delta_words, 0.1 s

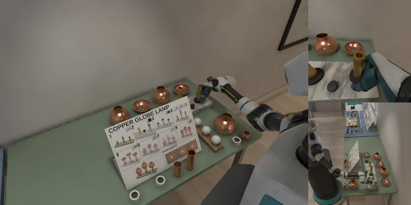R 256 797 1005, -50 86 -8, -16 0 99, 43, tips 14 6 125, 15 85 126, 6 44 74, -10 41 65, -22 40 58. Base. Camera 857, -3 64 77, 100 5 0

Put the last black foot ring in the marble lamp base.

R up 51 tipaway 0 close 2t501502500i500500500m500500500r500499501l501500502
